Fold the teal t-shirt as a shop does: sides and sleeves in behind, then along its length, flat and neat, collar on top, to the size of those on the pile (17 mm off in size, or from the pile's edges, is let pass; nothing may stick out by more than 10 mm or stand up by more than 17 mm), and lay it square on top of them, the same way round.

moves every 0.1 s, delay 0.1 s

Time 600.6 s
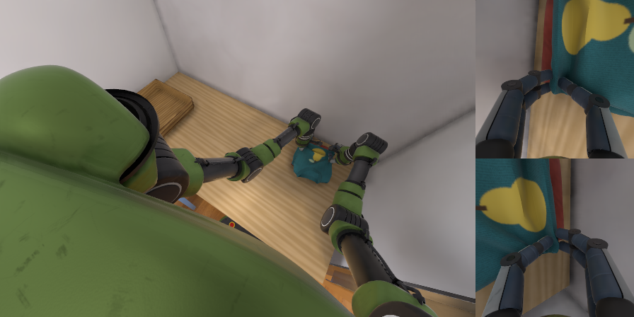C563 R627689355505579561541442571011t500485644i512513646m488514646e584639260 L597690371549581533458555427012t500516645i512486646m488487646e508636312

R501496505498500501500t500494500i500506500m500506500 L502495505497500501500t500506500i500494500m500494500
R501495506498500502500t500499500i500501500m500501500 L501496505497500501500t500501500i500499500
R502495507497500502500 L502495507497500501500
R502497507 L502497508498500501500
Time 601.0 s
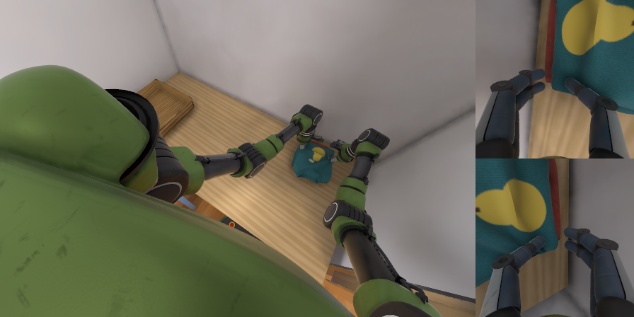C563 R628688357504581559542445573029t500476645i512523646m488523646e585636263 L598689373547583530457552426030t500524645i512477646m488478646e511633314

R502498508 L503498508t500499500
R502499507 L502500508
R501499507 L502499508
R501500506 L501500508
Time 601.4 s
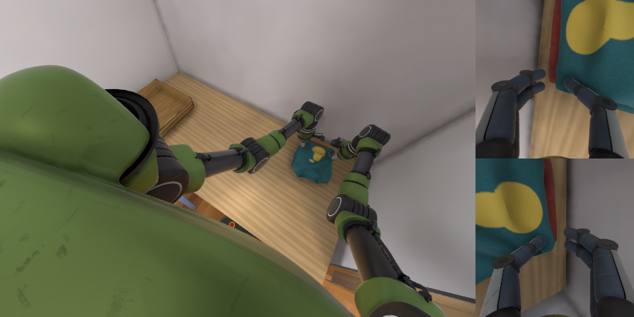C563 R629688360503582558542447573028t500477645i512522646m488522646e587633267 L599689376547584529457550425029t500523645i512478646m488478646e513629317

R501501506 L501501507
R501501506 L501501506
R500501505 L500501505
R500500504 L500500504
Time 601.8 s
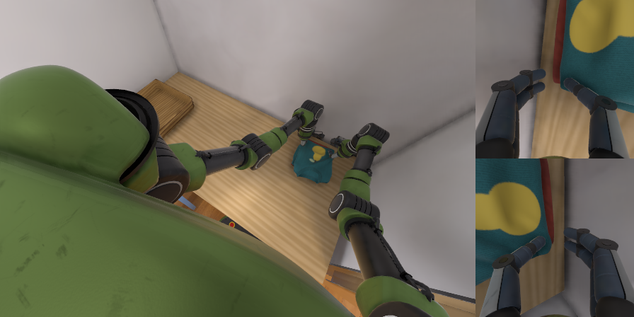C563 R630689362503582558542447573028t500477645i512522646m488522646e588631269 L600690379547584529457550425029t500523645i512478646m488478646e515626320

L499499503
L499499501
hold
hold
hold
